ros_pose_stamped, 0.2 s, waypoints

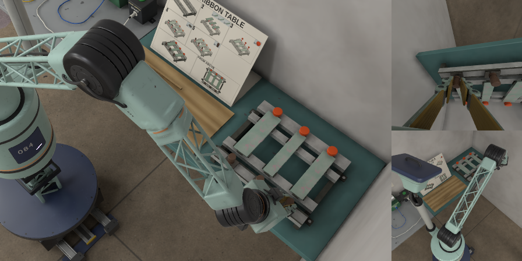R 948 383 99, 20 62 -76, -95 30 0, 24. Base. Camera 1019 -207 1349, -31 41 -86, 75 66 5
pose: {position: {x: 0.9478, y: 0.3830, z: 0.0989}, orientation: {x: -0.553, y: 0.757, z: 0.206, w: 0.281}}
gripper: {position: 0.0235}
base: {forward: 0.0000, left: 0.0000, turn_left: 0.000}

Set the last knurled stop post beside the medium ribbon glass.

pose: {position: {x: 0.9480, y: 0.3826, z: 0.0989}, orientation: {x: -0.554, y: 0.757, z: 0.200, w: 0.283}}
gripper: {position: 0.0288}
base: {forward: 0.0001, left: 0.0000, turn_left: 0.000}
